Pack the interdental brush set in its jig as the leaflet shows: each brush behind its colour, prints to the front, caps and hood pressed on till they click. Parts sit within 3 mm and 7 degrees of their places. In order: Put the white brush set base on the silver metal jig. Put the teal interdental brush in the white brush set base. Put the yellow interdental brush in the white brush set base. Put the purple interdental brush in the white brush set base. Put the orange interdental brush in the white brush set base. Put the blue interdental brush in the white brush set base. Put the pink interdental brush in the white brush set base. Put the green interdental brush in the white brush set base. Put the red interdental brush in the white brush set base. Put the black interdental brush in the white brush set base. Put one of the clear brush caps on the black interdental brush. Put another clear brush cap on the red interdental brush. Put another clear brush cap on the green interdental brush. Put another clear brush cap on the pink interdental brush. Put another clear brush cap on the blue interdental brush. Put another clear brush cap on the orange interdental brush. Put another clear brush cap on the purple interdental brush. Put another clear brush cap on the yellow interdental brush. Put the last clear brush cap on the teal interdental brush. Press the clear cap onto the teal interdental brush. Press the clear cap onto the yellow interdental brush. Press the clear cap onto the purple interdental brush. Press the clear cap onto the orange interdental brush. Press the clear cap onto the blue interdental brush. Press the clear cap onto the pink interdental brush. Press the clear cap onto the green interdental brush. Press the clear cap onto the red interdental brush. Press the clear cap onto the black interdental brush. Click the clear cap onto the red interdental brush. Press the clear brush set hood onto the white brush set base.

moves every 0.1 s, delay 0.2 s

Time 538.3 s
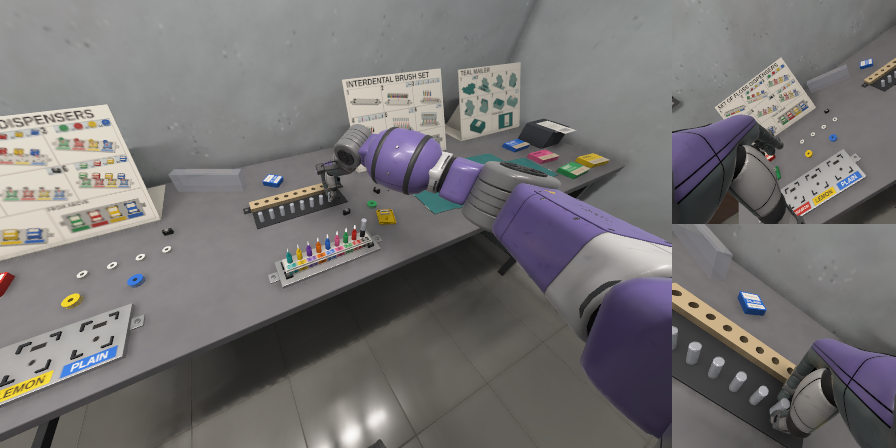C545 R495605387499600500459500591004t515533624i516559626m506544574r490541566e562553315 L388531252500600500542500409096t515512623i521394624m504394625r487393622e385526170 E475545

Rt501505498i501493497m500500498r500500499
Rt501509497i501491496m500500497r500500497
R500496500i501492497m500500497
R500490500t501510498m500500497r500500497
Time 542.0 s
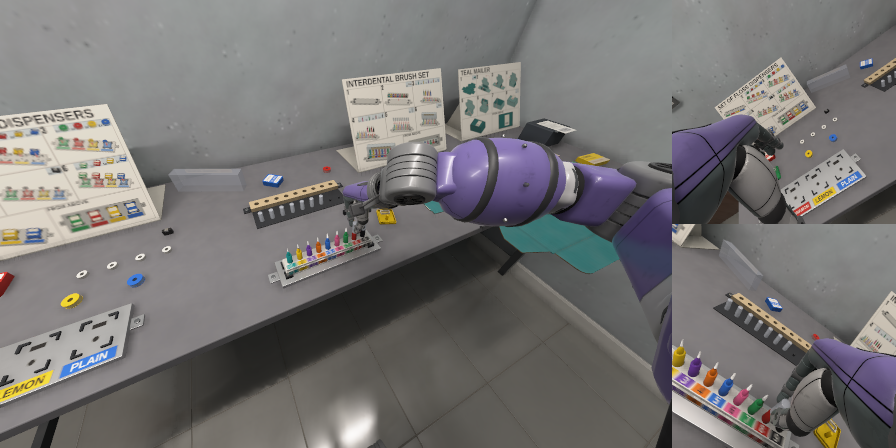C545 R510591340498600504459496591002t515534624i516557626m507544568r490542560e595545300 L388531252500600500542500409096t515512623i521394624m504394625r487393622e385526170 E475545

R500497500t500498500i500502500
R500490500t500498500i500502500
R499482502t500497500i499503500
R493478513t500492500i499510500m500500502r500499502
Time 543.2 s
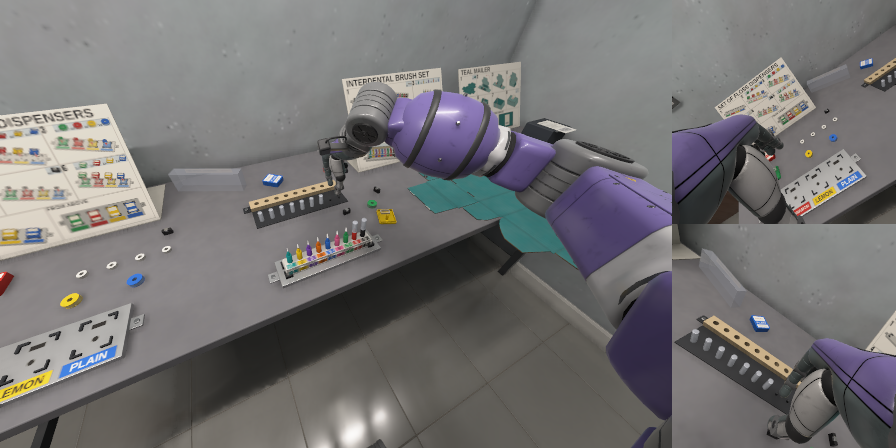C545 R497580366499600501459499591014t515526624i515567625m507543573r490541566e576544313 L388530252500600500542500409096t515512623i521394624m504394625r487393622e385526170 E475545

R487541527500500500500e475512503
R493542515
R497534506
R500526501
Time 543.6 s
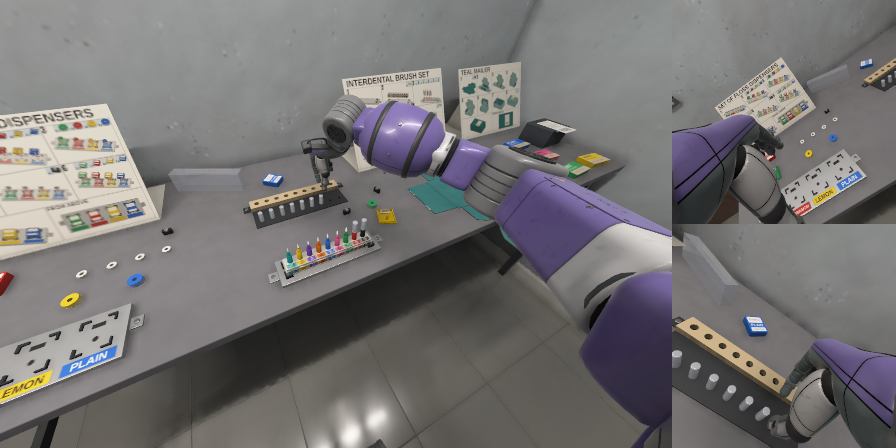C545 R489592382500600499459501591014t515526624i515567625m506543574r490541566e561549317 L388531252500600500542500409096t515512623i521394624m504394625r487393622e385526170 E475545

R500517500501500500500
R500509499
R500503499
hold
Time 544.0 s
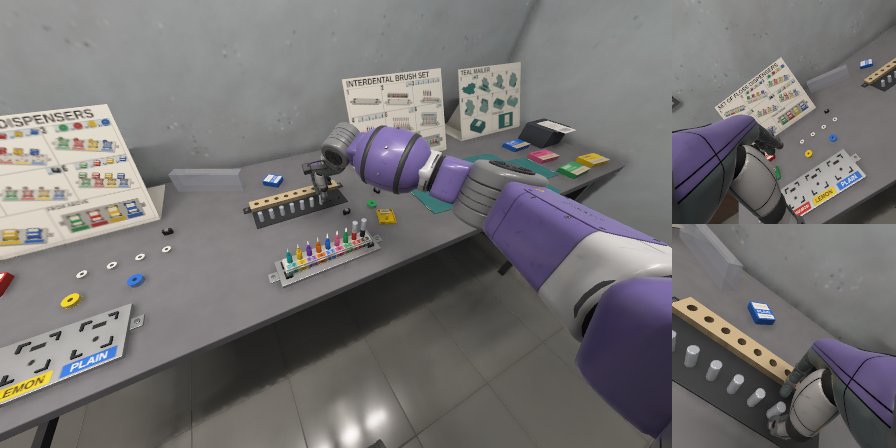C545 R488604384500600500459500591014t515526624i515567625m506543574r490541566e559553316 L388531252500600500542500409096t515512623i521394624m504394625r487393622e385526170 E475545

hold
Rt500503500i500499500
Rt500505500i500497500
R501500500t500505500i500497500
Rt500505500i500496500
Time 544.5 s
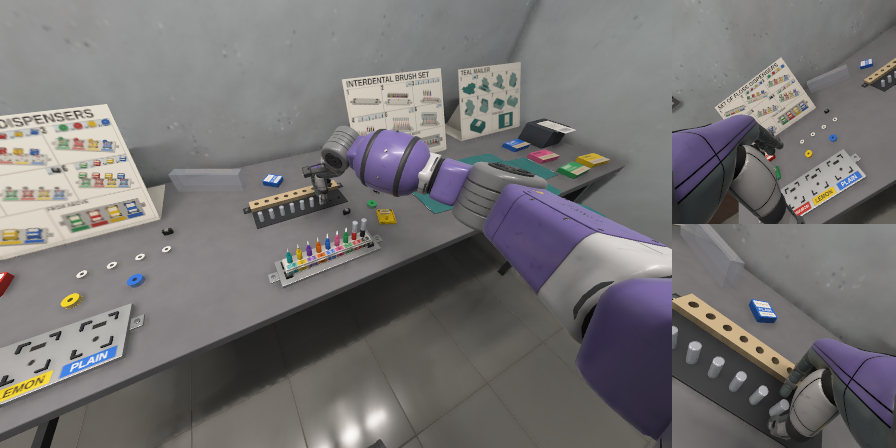C545 R488604383500600500459500591013t515527624i515567625m506543574r490541566e559554316 L388531252500600500542500409096t515512623i521394624m504394625r487393622e385526170 E475545

Rt500505500i500496500
Rt500505500i500496500
Rt500505500i500496500
Rt500500499i500496500
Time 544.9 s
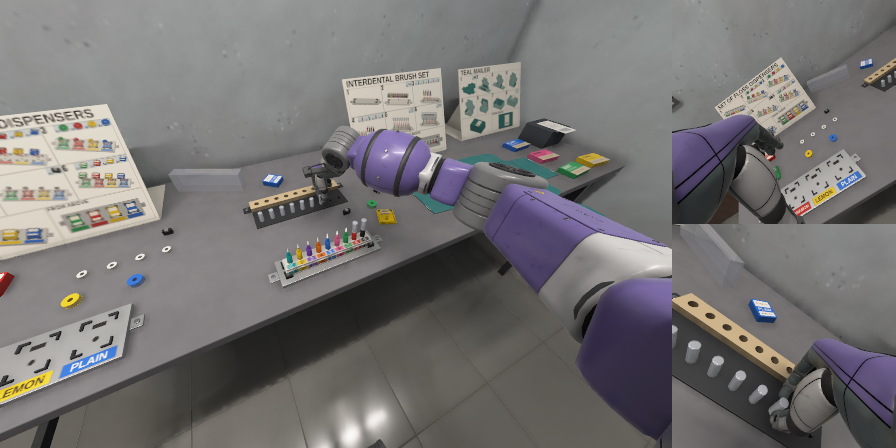C545 R488604383500600500459500591005t515533625i516563625m506543574r490541566e559554316 L388531252500600500542500409096t515512623i521394624m504394625r487393622e385526170 E475545

Rt500499499i500496500
Rt500504499i500498499
Rt501509498i501496498m500501498r500500498
Rt500508499i500498499m500500497r500500497
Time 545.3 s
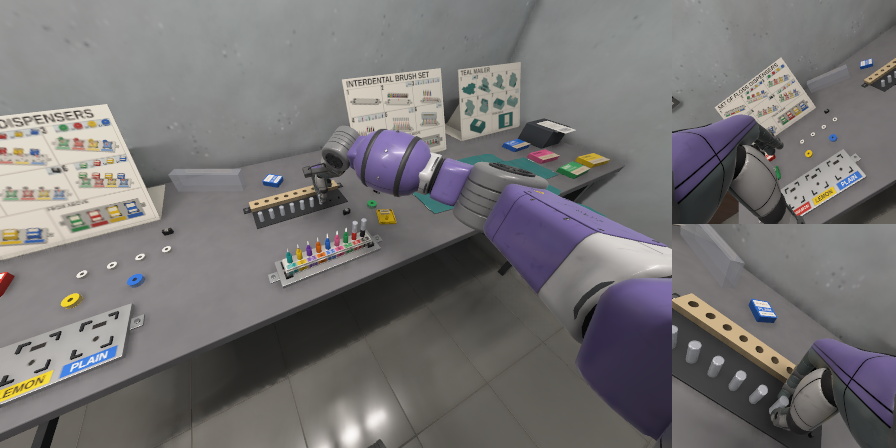C545 R488604383500600500459500591002t515534624i516559626m506543574r490541566e559554316 L388531252500600500542500409096t515512623i521394624m504394625r487393622e385526170 E475545

R500499500t500506499
R500493500t500505499m500500497r500500497
R500485500t501504499i501496499
R501472498m500500498r500501498
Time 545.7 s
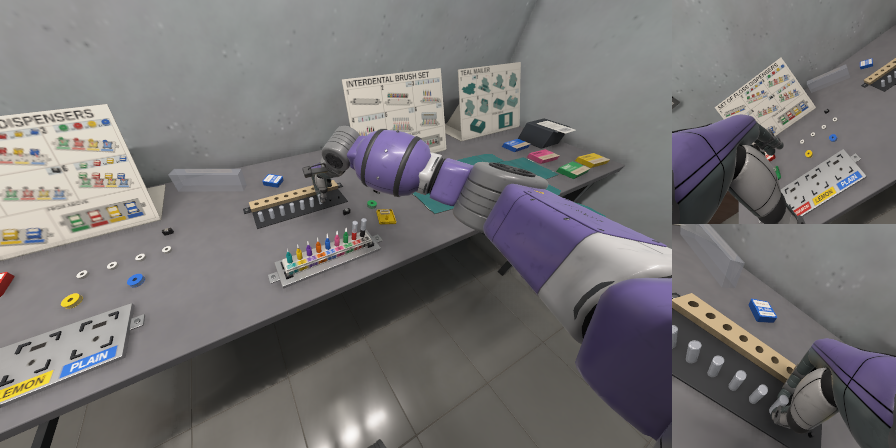C545 R488604383500600500459500591000t515537625i516560625m506543571r490541563e559554316 L388531252500600500542500409096t515512623i521394624m504394625r487393622e385526170 E475545

R503462493
R507459481
R512461469501500500500e528485496
R516473457502500501500t500505498i500495498m500500499e535488492
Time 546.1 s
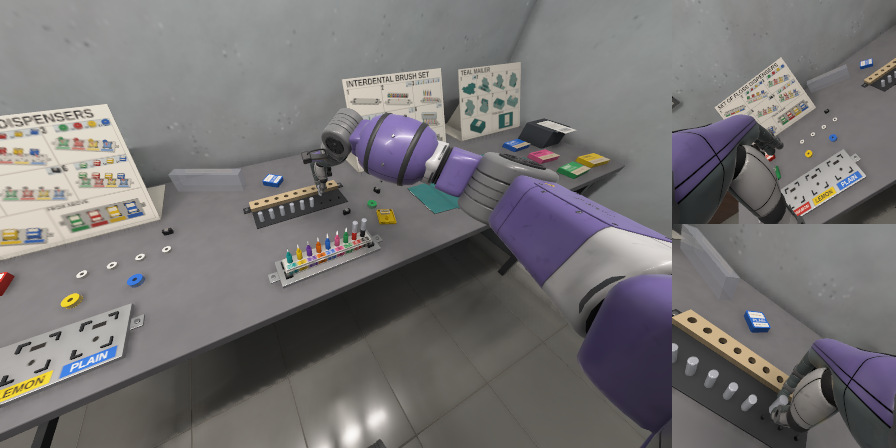C545 R489593382500600500459500591000t515537625i516560625m506544569r490541561e561550316 L388531252500600500542500409096t515512623i521394624m504394625r487393622e385526170 E475545

R519485449t500506498i500494498m500500498r500500499e538493488
R520495446501500500500t501507498i501494498m500500497r500500498e537497485
R520499446501501500500t501508498i501493498r500501497e534497484
R519503448m500500497
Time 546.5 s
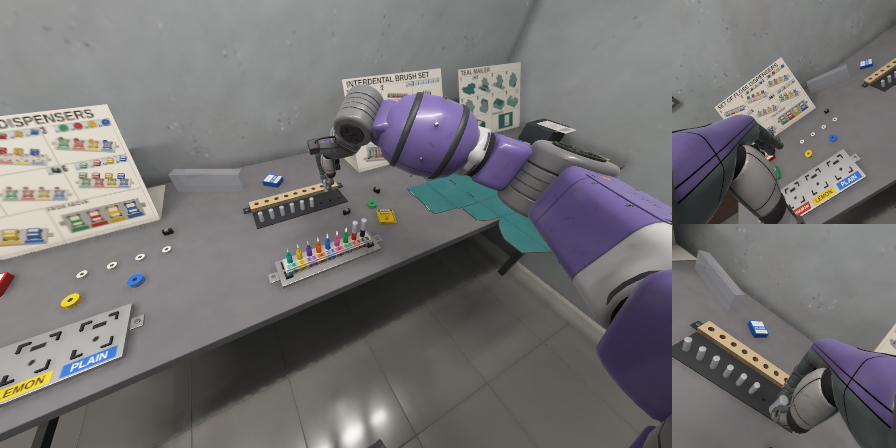C545 R495581365499600503459496591000t515537624i516559625m506544568r490542560e575545313 L388531252500600500542500409096t515512623i521394624m504394625r487393622e385526170 E475545

R518506452499500500500r500501498
R513507465i501492498m500501498
R508509479
R504507490t500506498i501494498m500501499r500500499
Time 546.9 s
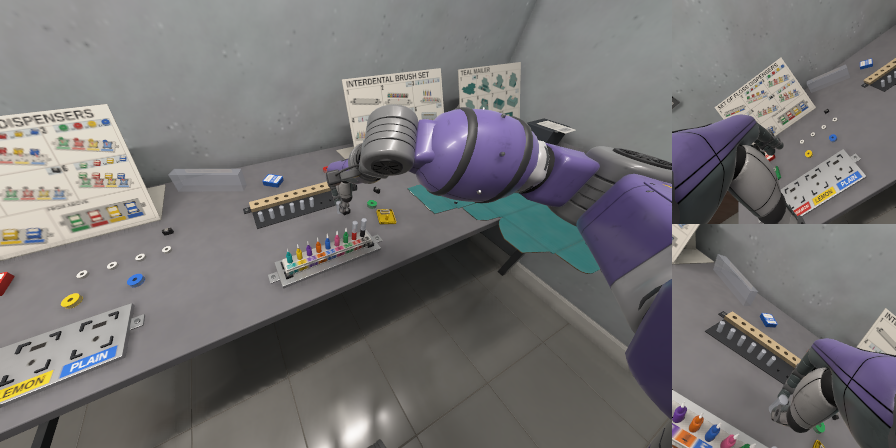C545 R503581344498600505460494591000t515537624i516559625m506544565r490543557e588544306 L388531252500600500542500409096t515512623i521394624m504394625r487393622e385526170 E475545

Rt500504499i501496499m500500501r500500501
Ri500497499m500499502r500499502
Rt500504499m500499503r500499503
hold
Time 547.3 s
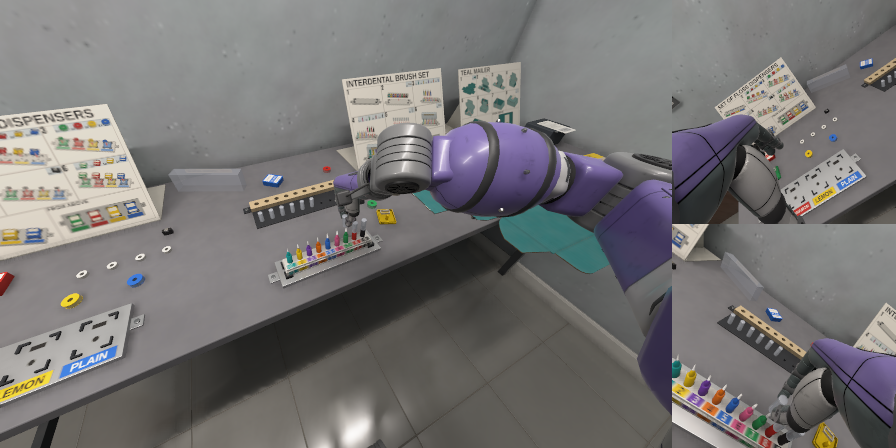C545 R505584338498600505459495591000t515537624i516559625m506545564r490543557e591545304 L388531252500600500542500409096t515512623i521394624m504394625r487393622e385526170 E475545

R502502501498500503500
R504503501498500505500
R504505500498500504500
R501507500
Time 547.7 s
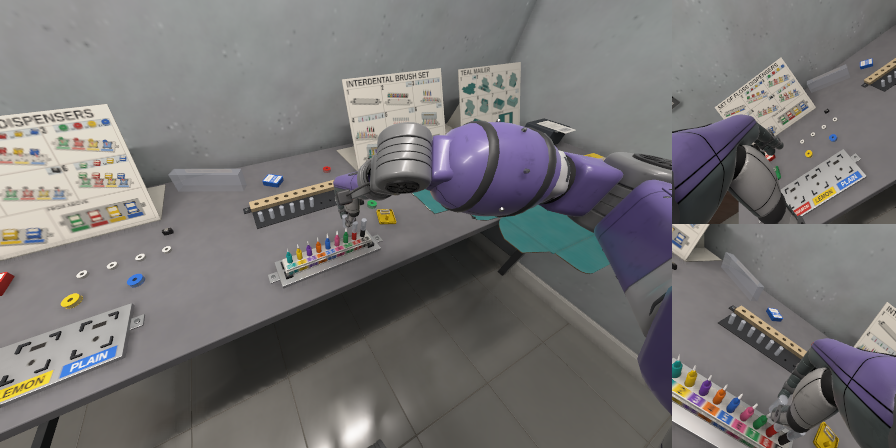C545 R505584338497600503459495591000t515537625i516560625m506544566r490542559e592544303 L388531252500600500542500409096t515512623i521394624m504394625r487393622e386526170 E475545

R500510500i501496499m500500502r500500501
R500511500
R500510500
R500509500
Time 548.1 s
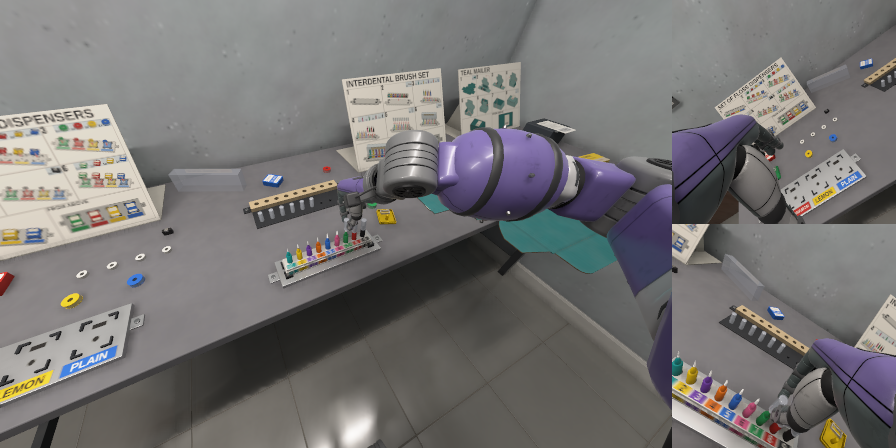C545 R506587338493600502459496591000t515537625i516560625m506544567r490542560e594545301 L388531252500600500542500409096t515512623i521394624m504394625r487393622e385526170 E475545

R500507500
R500504500
hold
R500501500
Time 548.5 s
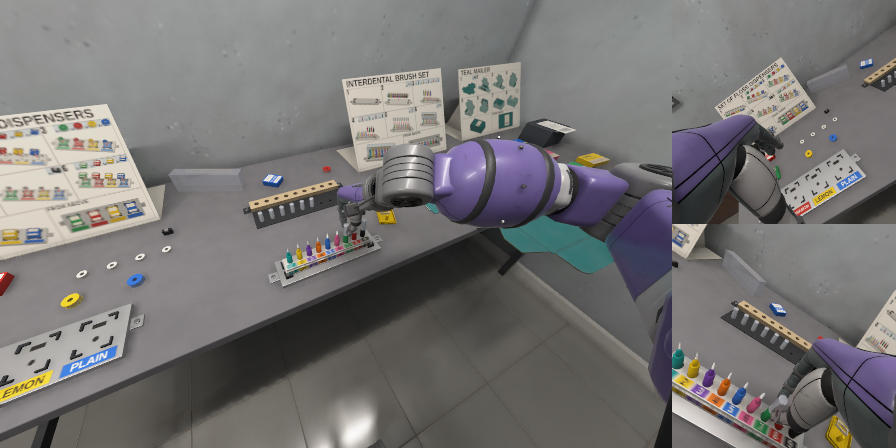C545 R506591338493600502459496591000t515537625i516560625m506544568r490542560e594546301 L388531252500600500542500409096t515512623i521394624m504394625r487393622e385526170 E475545

hold
hold
R500499500t500503499i500497499
Rt500501500i500499500
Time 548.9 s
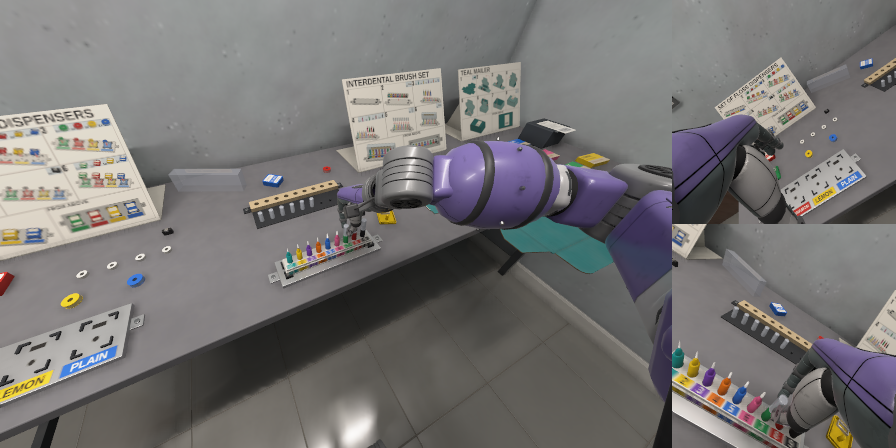C545 R506591338493600502460496591000t515537625i516560625m506544568r490542560e594546301 L388531252500600500542500409096t515512623i521394624m504394625r487393622e385526170 E475545

R500499500t500499500i500501500
R500497500t500499500i500501500
R500489500t500498500i500502500
R499481502t500497500i500503500
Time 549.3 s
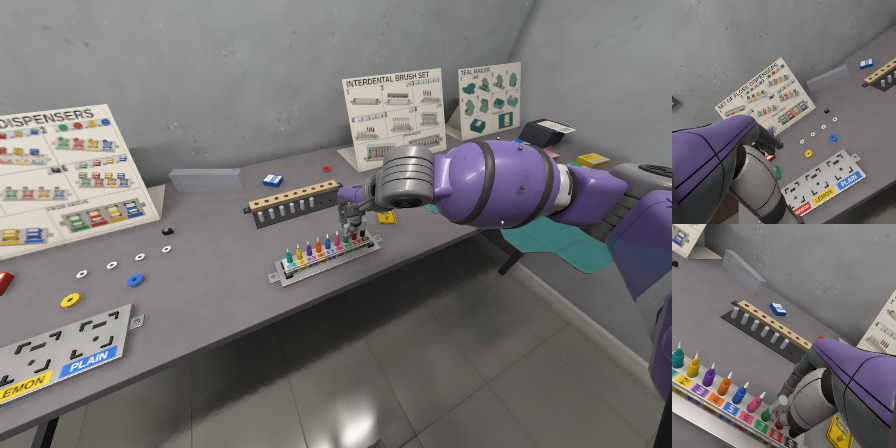C545 R506591338493600502459496591001t515536625i516561626m506544568r490542560e594546301 L388531252500600500542500409096t515512623i521394624m504394625r487393622e385526170 E475545

R492478513t500493500i499506500m500500501r500500501
R484479526t500492500i499506500m500500502r500499503e480495516
R477486538500500499500i499503500m500500502r500499504
R473493545500500498500m500500502r500499504
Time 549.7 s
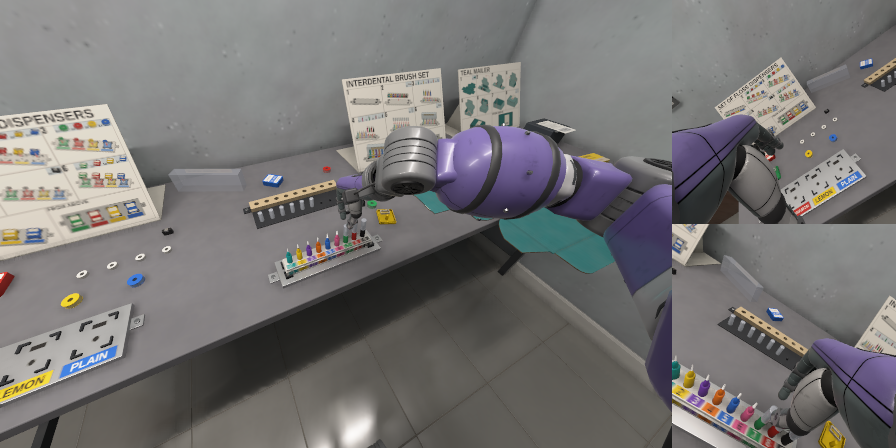C545 R504584340493600502460495591007t515533625i516564626m506544569r490542561e592545303 L388531252500600500542500409096t515512623i521394624m504394625r487393622e385526171 E475545

R471498549500500498500m500500502
R471501549500499498500m500500502
R472508546500499497500m500500502r500500501e457501516
R474518543500500497500m500500502e458502512
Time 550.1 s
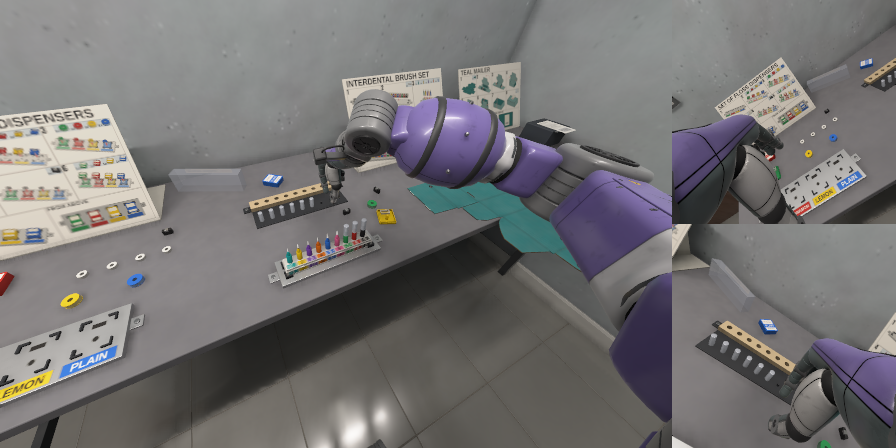C545 R494580358495600501459497591014t515527625i515567626m506544571r490541565e577545312 L388531252500600500542500409096t515512623i521394624m504394625r487393622e385526170 E475545

R479531536m500500502
R484540527501500499500
R491542515
R497535506
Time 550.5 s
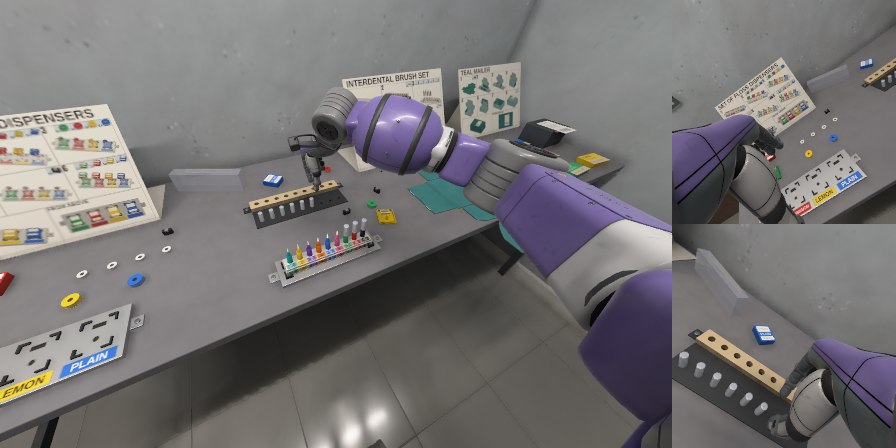C545 R484587376499600499459500591014t515527625i515567626m506543574r490541566e560547317 L388531252500600500542500409096t515512623i521394624m504394625r487393622e386526170 E475545

R500526501
R500517500
R500510499
hold
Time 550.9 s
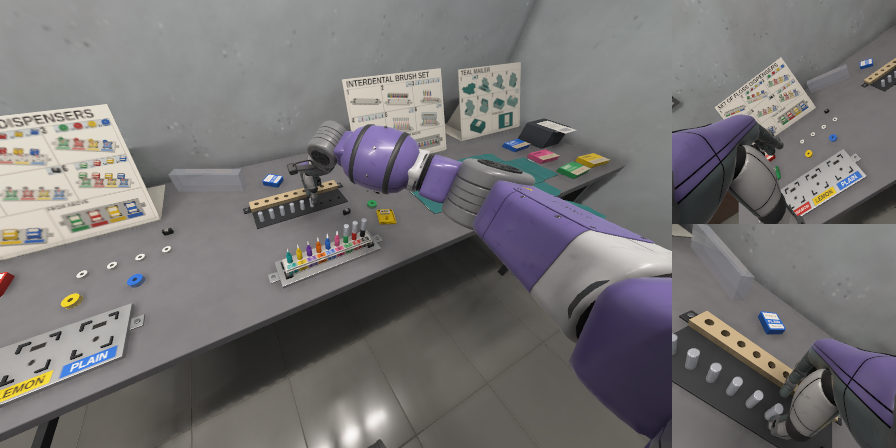C545 R481602380500600500458500591014t515527625i515567626m506543574r490541566e555553317 L388531252500600500542500409096t515512623i521394624m504394625r487393622e385526170 E475545

hold
hold
Rt500506500i500494500
R501500501
Rt500506500i500494500
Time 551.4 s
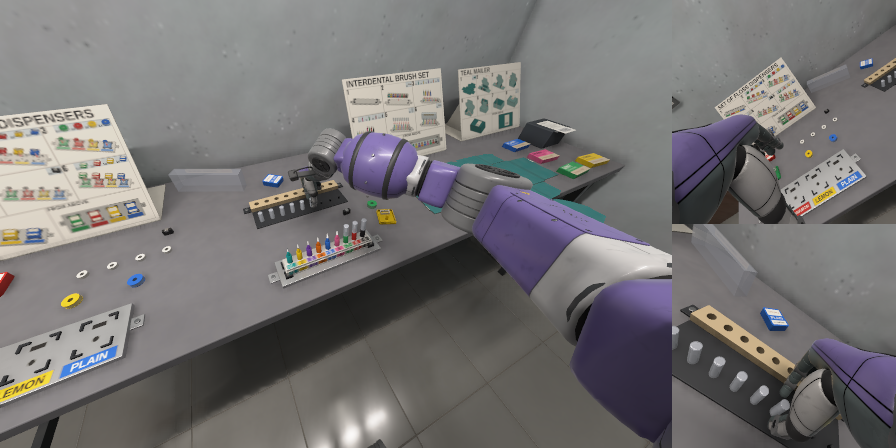C545 R481604380500600500458500591014t515527625i515567626m506543574r490541566e555555316 L388531252500600500542500409096t515512623i521394624m504394625r487393622e385526170 E475545

Rt500506500i501494500
Rt500505500i501494500
Rt500506500i501494500
Rt500503499i500497499
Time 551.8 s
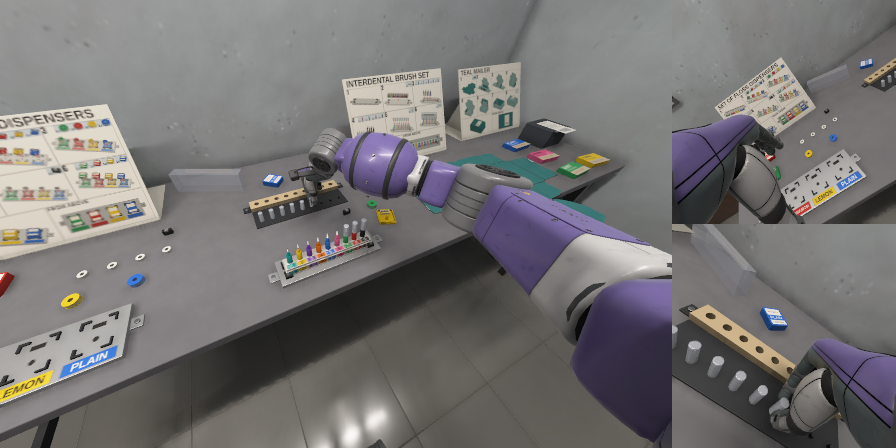C545 R481604380500600500458500591004t515533625i515560626m506544574r490541566e555555316 L388531252500600500542500409096t515512623i521394624m504394625r487393622e385526170 E475545

Rt501508497i501493497m500500499r500500499
Rt501511496i501490496m500500497r500500497
hold
R500496500m500500497r500500497
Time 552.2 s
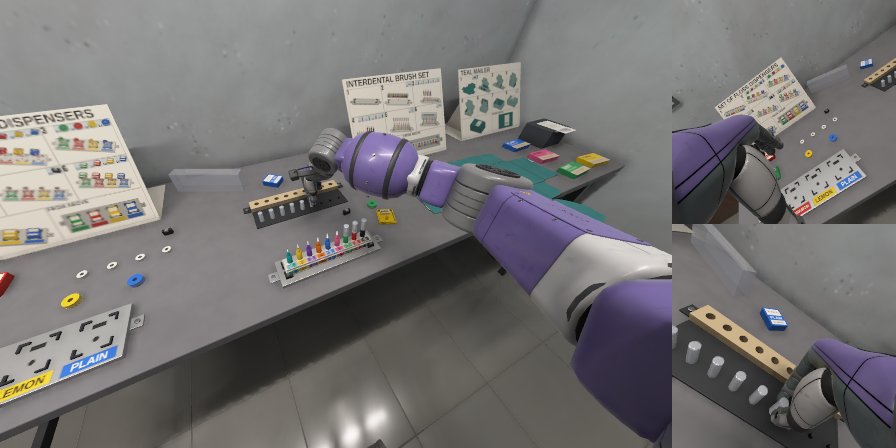C545 R481604380500600500458500591001t515535625i516558626m506544574r490541566e555554316 L388531252500600500542500409096t515512623i521394624m504394625r487393622e385526170 E475545

R500490500m500500497r500500497
R500478499i502490497m500500497
R501466496m500500497r500500497e506483504
R505459487
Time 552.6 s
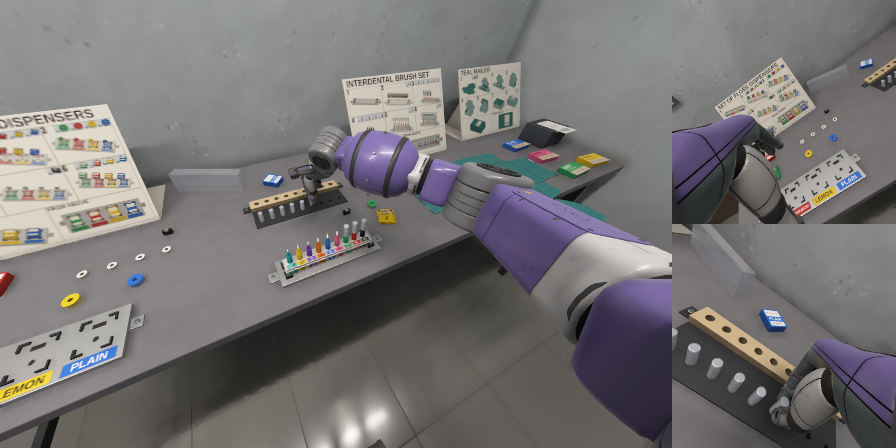C545 R481603380500600500458500591000t515536624i516557626m507544570r490541562e555554316 L388531252500600500542500409096t515512623i521394624m504394625r487393622e385526170 E475545

R511460475501500500500m500500497r500501497
R516465463
R520479454501501500500m500500497r500501498
R521490449501501501500e537496489
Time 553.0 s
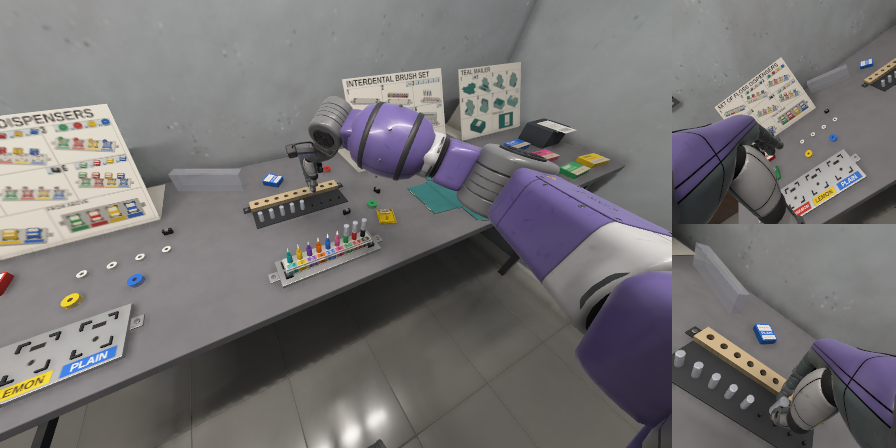C545 R484586375499600501458499591000t515536624i516557626m507544567r490541559e561547317 L388531252500600500542500409096t515512623i521394624m504394625r487393622e385526170 E475545

R522498447501500501500m500501498r500501498e536497487
R522502449e531499486
R521503450500500500500e528499486
R517505459
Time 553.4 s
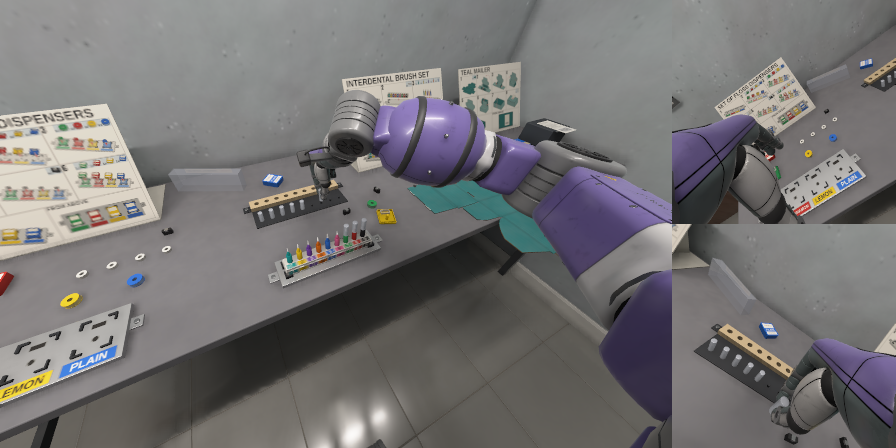C545 R492580354498600504459495591000t515536624i516557626m507544564r490542557e576545312 L388531252500600500542500409096t515512623i521394624m504394625r487393622e385526170 E475545

R511509473
R506508485
R502504494
hold
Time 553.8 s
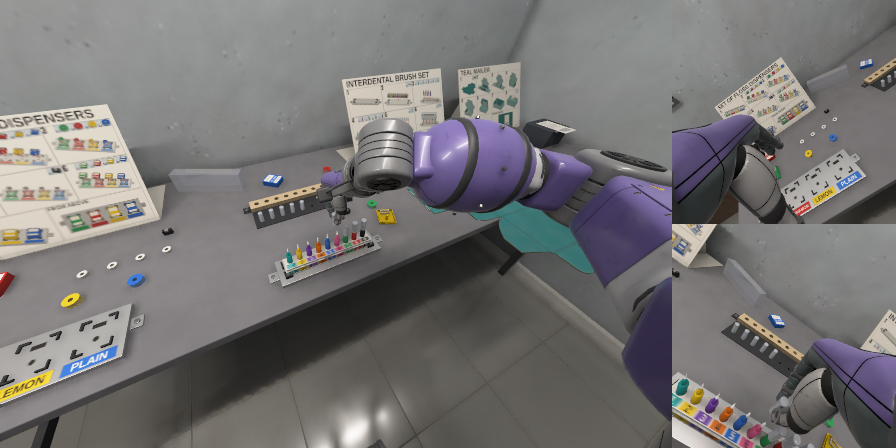C545 R499583337498600505459494591000t515536624i516557626m507545564r490543555e586546307 L388531252500600500542500409096t515512623i521394624m504394625r487393622e385526170 E475545

hold
hold
R501505500500500501500
R501510500501500502500
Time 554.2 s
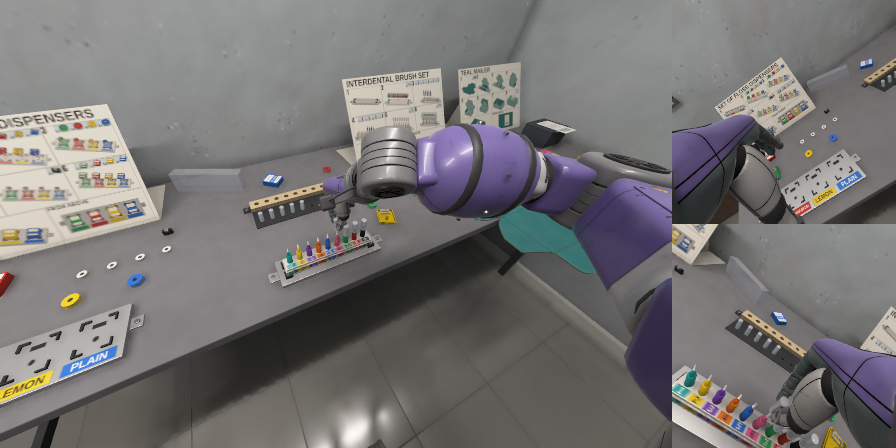C545 R500584335498600505459495591000t515536624i516557626m507545564r490543555e586546307 L388531252500600500542500409096t515512623i521394624m504394625r487393622e385526170 E475545

R501512499501500502500
R501512499
R501510500t502509497m500500499
R500509500
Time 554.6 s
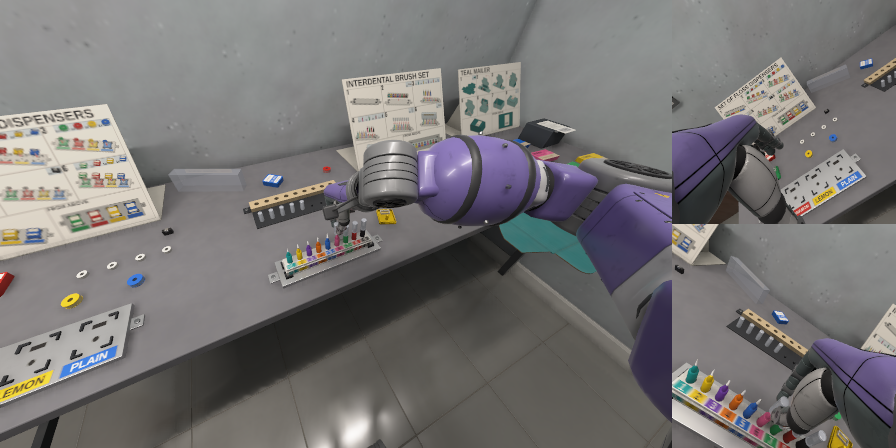C545 R500588335496600505459493591000t515536624i516557626m507545564r490543555e587547306 L388531252500600500542500409096t515512623i521394624m504394625r487393622e385526170 E475545

R500506500
R500504500
hold
hold
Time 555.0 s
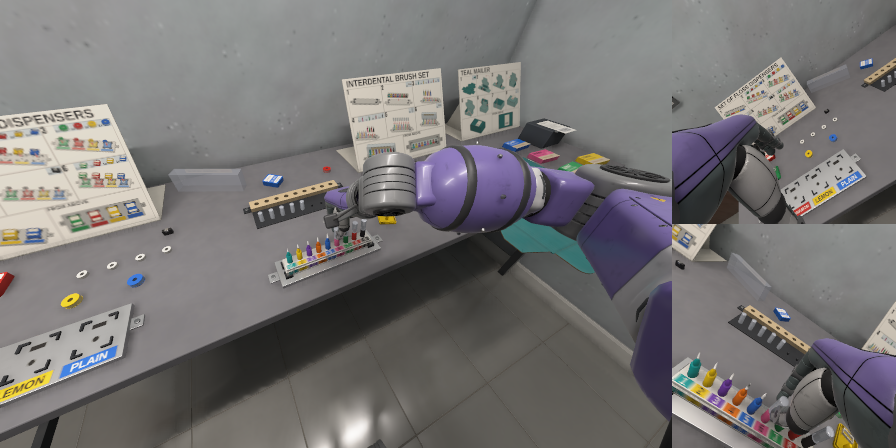C545 R500591335496600506459493591000t516536624i516557626m507545563r490543555e588549305 L388531252500600500542500409096t515512623i521394624m504394625r487393622e385526170 E475545

hold
Rt500505499i500495499
R500499500t499500500i500499500
R500498500t500499500i500501500
R500496500t500498500i500501500
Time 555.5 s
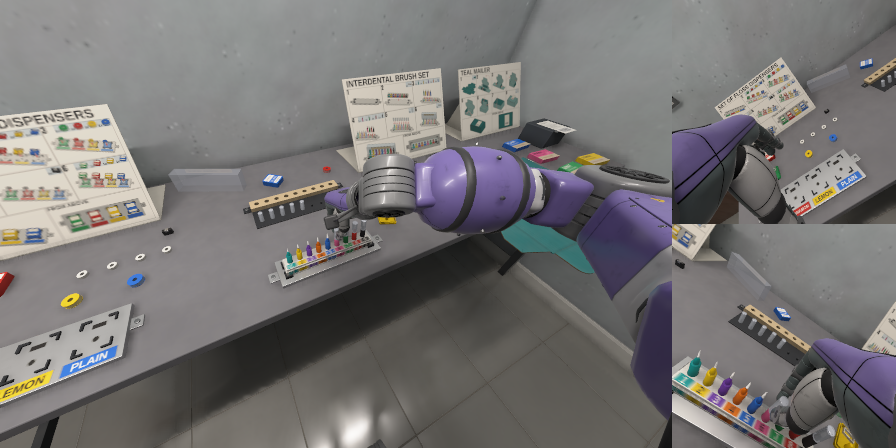C545 R500591335496600505459493591001t516536624i516558626m507545563r490543555e588549305 L388531252500600500542500409096t515512623i521394624m504394625r487393622e385526170 E475545

R500490500t500498500i500502500
R499482502t500497500i500503500
R492478514t500493499i499508499m500499504r500499504
R483479527r500498506e480492514
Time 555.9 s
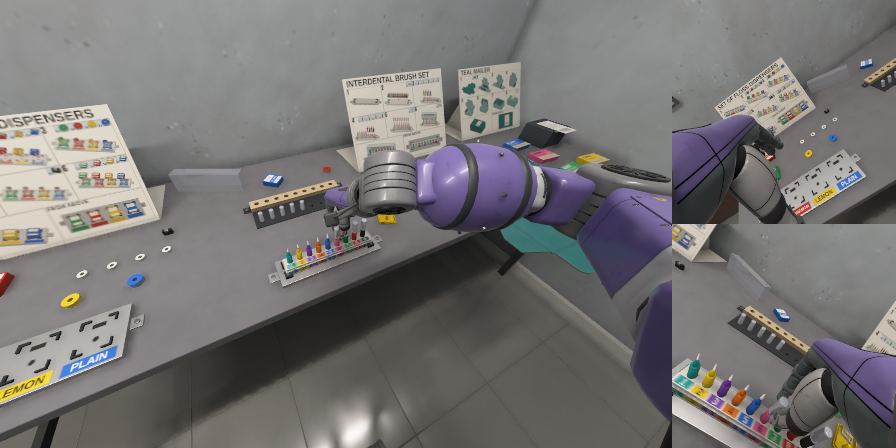C545 R500589335496600505459493591004t516533625i516559626m507545563r490543555e588548305 L388531252500600500542500409096t515512623i521394624m504394625r487393622e385526170 E475545

R476486538499500499500t499496500m500499508r500497507
R472493544498500499500m500500505r500499506
R470499547498500499500m500501504r500500504
R470502548499499498500m499500502
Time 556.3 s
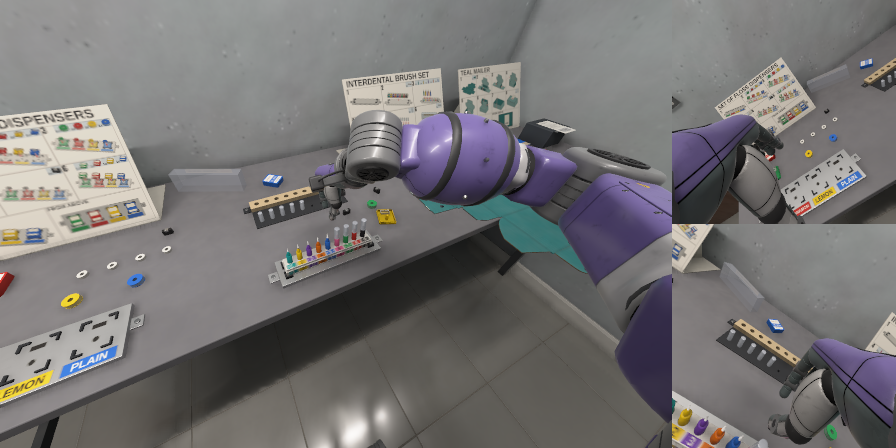C545 R494581345496600505459494591014t516527624i515567625m507544567r490540561e580546310 L388531252500600500542500409096t515512623i521394624m504394625r487393622e385526170 E475545

R471509547499499498500m499500502r500500502e459500512
R472518544499500499500m500500502r500500501e459502509
R478530535500500499500m500500502e466509504
R484541526500500499500m500500502e473515500
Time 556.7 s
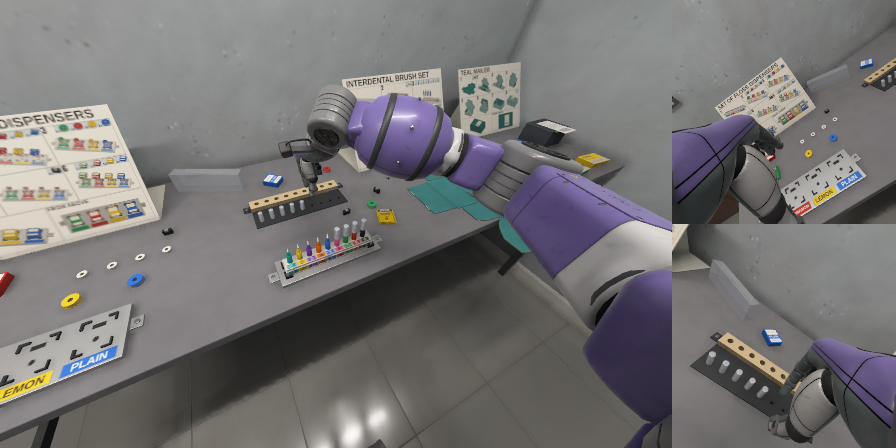C545 R482582365499600501458499591014t515526625i515567625m506544572r490540565e563546317 L388531252500600500542500409096t515512623i521394624m504394625r487393622e385526170 E475545

R492541514e485516498
R497535506
R500526501
R500517500
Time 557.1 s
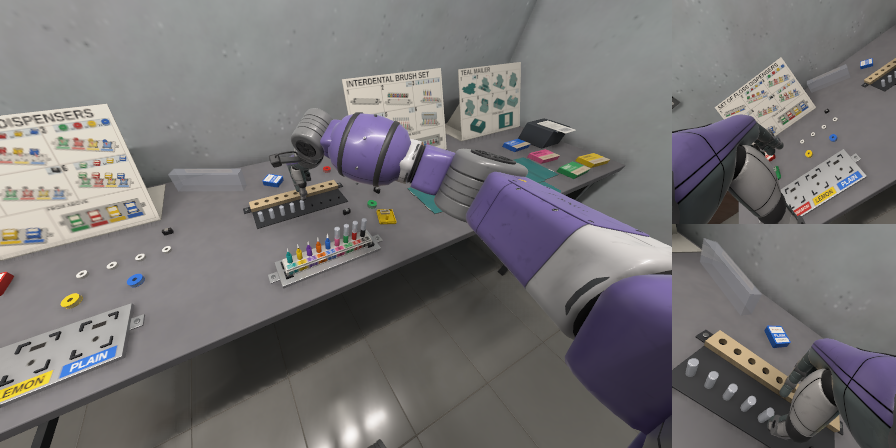C545 R475596377501600499458501591014t515527625i515568625m506544574r490540566e551550318 L388531252500600500542500409096t515512623i521394624m504394625r487393622e385526170 E475545

R500510500
hold
hold
hold
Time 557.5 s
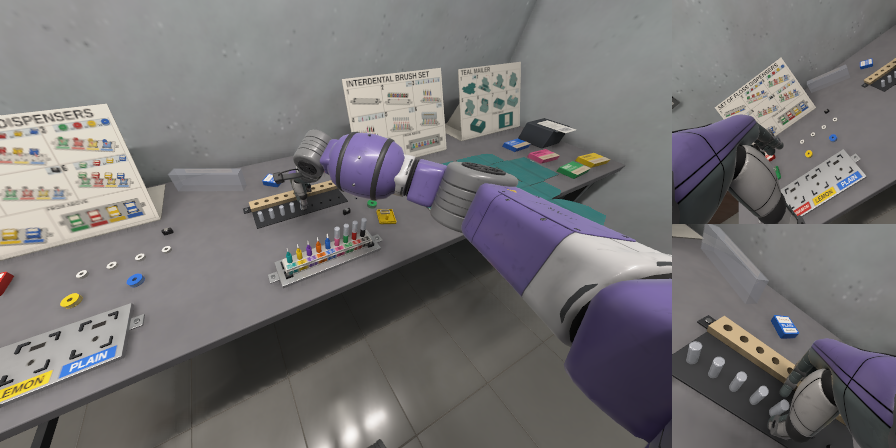C545 R474604377500600500459500591014t515527625i515568625m506544574r490540566e550554317 L388530252500600500542500409096t515512623i521394624m504394625r487393622e385526170 E475545

Rt500506500i500495500
R501499500
Ri500495500
Rt500505500i500495500
Rt500505500i500495500
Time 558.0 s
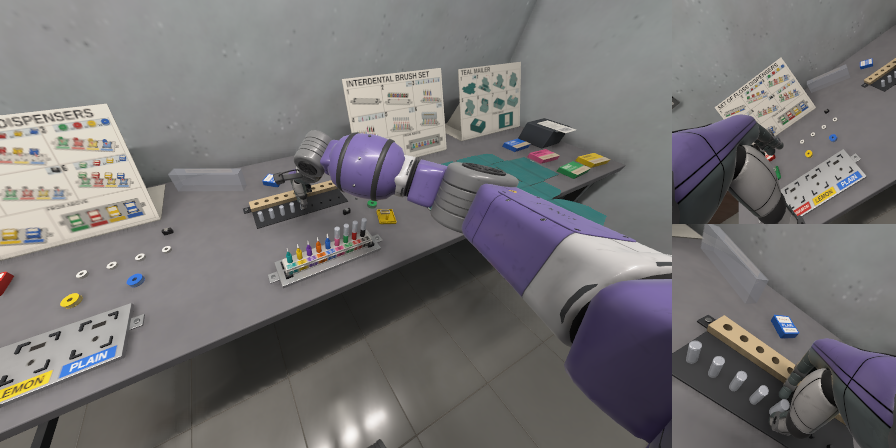C545 R475604377500600500459500591007t515531625i515564625m506544574r490540566e550554317 L388530252500600500542500409096t515512623i521394624m504394625r487393622e385526170 E475545

Rt500505500i501495500
Rt500500499i501495500
Rt500504499i500497499
Rt501508497i501493497m500500498r500500498
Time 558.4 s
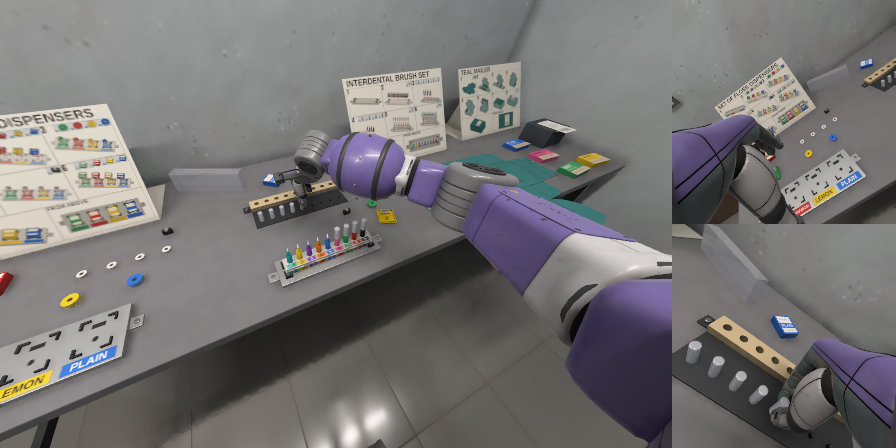C545 R475604377500600500459500591002t515535625i516559626m506544574r490540566e550554317 L388530252500600500542500409096t515512623i521394624m504394625r487393622e385526171 E475545

Rt501511497i501492497m500500497r500500497
R500497500r500500497
R500490500m500500497r500500497
R501478498m500500497r500500497
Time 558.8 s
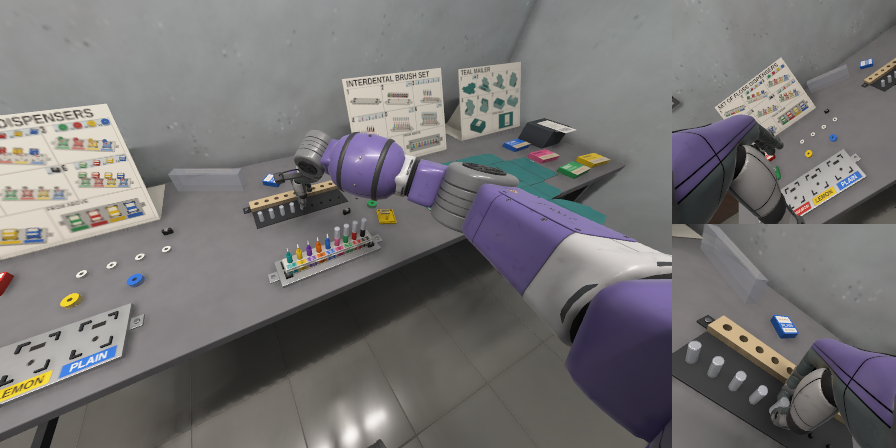C545 R475604377500600500459500591000t515536624i516558625m506544572r490540564e550554317 L388530252500600500542500409096t515512623i521394624m504394625r487393622e385526170 E475545

R502466496m500500497r500500497
R505459488
R511460475501500500500m500500497r500501497e522483501
R517465463501500501500e532486498
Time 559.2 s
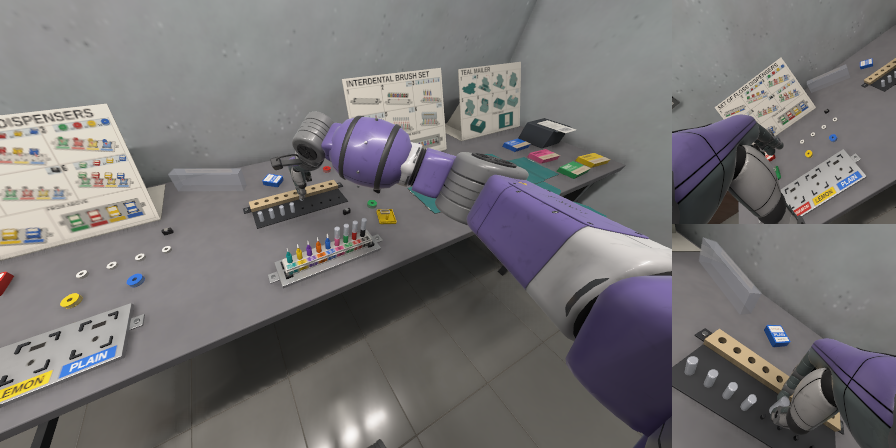C545 R475593376500600500459500591000t515536624i516558626m506544569r490540560e552551318 L388530252500600500542500409096t515512623i521394624m504394625r487393622e385526170 E475545

R521479455501500501500e536493494
R523490450501500501500m500500497r500501498
R524497447501500501500
R524502447
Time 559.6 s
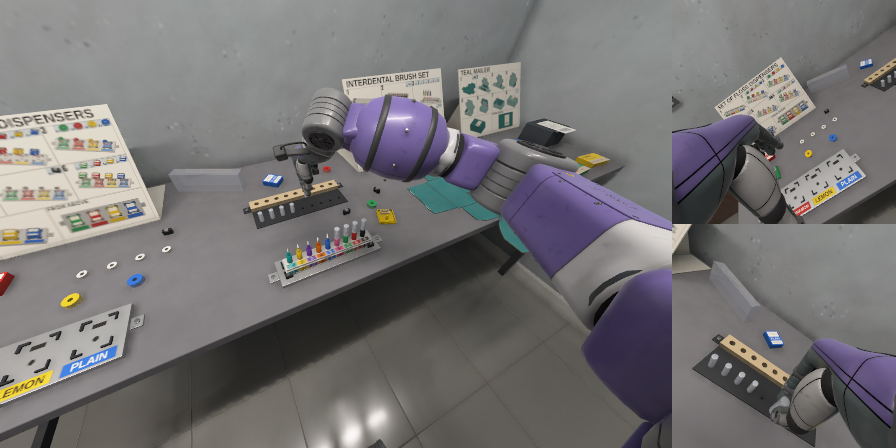C545 R482581360499600503459496591000t515536624i516558626m506544566r490541557e564546317 L388531252500600500542500409096t515512623i521394624m504394625r487393622e385526170 E475545

R523504451500500500500m500501498r500501499
R519506459e520498491
R513509473
R507508485
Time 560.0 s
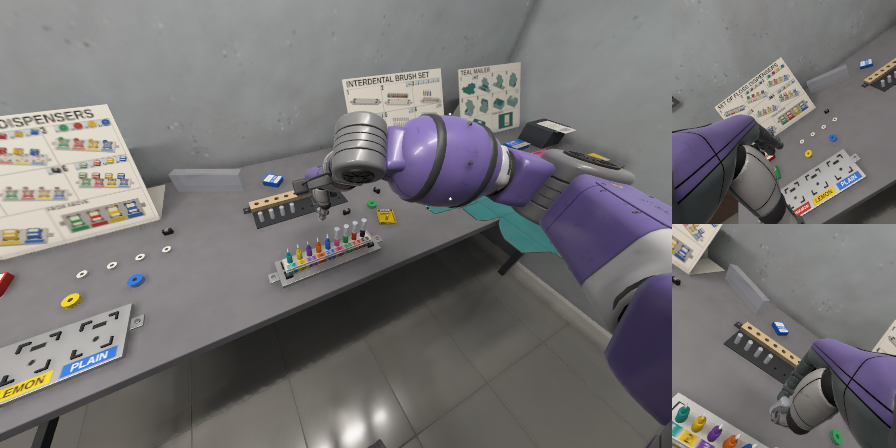C545 R492581339497600506459494591000t515536624i516558626m506545563r490543556e577547312 L388531252500600500542500409096t515512623i521394624m504394625r487393622e385526170 E475545

hold
R500501499
hold
hold
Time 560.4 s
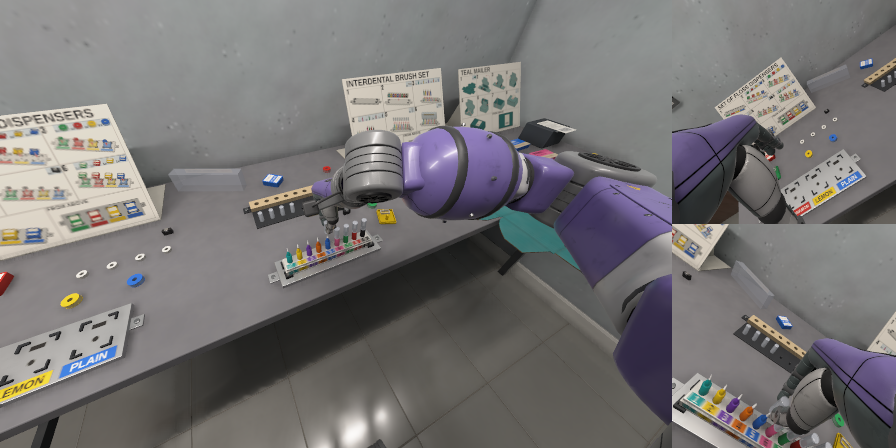C545 R494584333498600505459495591001t515536624i516558626m506545563r490543555e581547310 L388531252500600500542500409096t515512623i521394624m504394625r487393622e385526170 E475545

R501505500
R501509500
R501511500
R500511499500500501500
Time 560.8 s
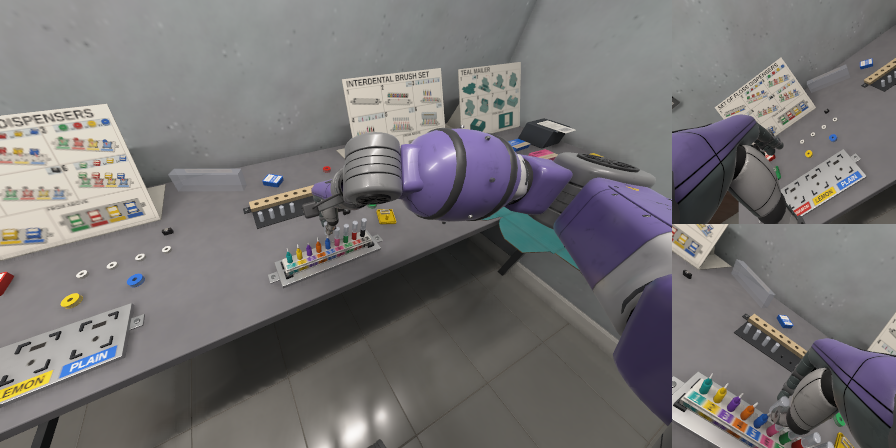C545 R494585333498600505459495591001t515536624i516558626m506545563r490543555e581547309 L388531252500600500542500409096t515512623i521394624m504394625r487393622e385526170 E475545

R500511500
R500509500
R500507500
R500504500
